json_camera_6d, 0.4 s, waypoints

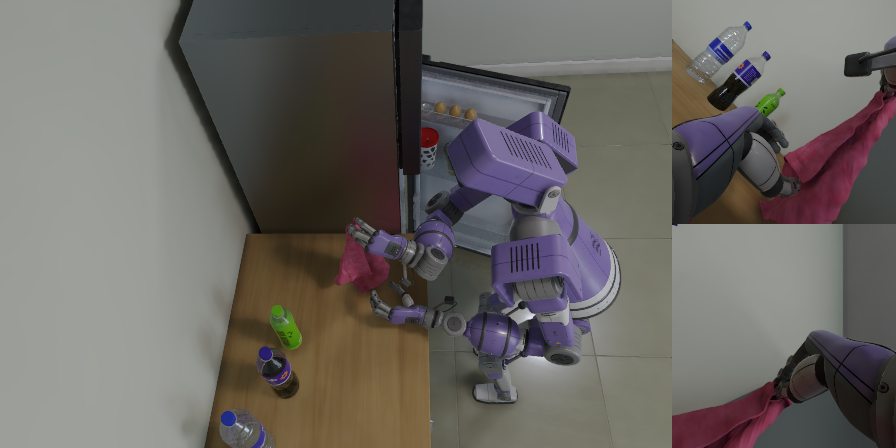R 47 15 1437, -71 -49 50, -55 -5 -84, 0, tips 15 39 125, 21 51 126, 9 53 127, -13 47 122. L 140 195 1589, -55 -63 54, 83 -40 39, 47, tips 15 -16 124, 21 -78 125, 4 -78 125, -12 -78 122. Camera 2410, -12 -55 -83
{"right": {"position": [0.047, 0.015, 1.437], "rotation": [-0.439, 0.868, 0.231, -0.546, -0.053, -0.836], "gripper": 0.000, "thumb": [0.015, 0.039, 0.125], "index": [0.021, 0.051, 0.126], "middle": [0.009, 0.053, 0.127], "ring": [-0.013, 0.047, 0.122]}, "left": {"position": [0.140, 0.195, 1.589], "rotation": [0.027, -0.665, -0.746, 0.832, -0.399, 0.386], "gripper": 0.047, "thumb": [0.015, -0.016, 0.124], "index": [0.021, -0.078, 0.125], "middle": [0.004, -0.078, 0.125], "ring": [-0.012, -0.078, 0.122]}}

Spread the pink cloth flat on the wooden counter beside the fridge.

{"right": {"position": [0.047, 0.015, 1.437], "rotation": [-0.440, 0.868, 0.232, -0.546, -0.053, -0.836], "gripper": 0.000, "thumb": [0.021, 0.084, 0.099], "index": [0.018, 0.024, 0.111], "middle": [0.005, 0.039, 0.118], "ring": [-0.013, 0.047, 0.122]}, "left": {"position": [0.112, 0.163, 1.620], "rotation": [0.010, -0.761, -0.649, 0.764, -0.412, 0.496], "gripper": 0.048, "thumb": [0.015, -0.015, 0.124], "index": [0.021, -0.078, 0.126], "middle": [0.004, -0.077, 0.125], "ring": [-0.012, -0.079, 0.122]}}
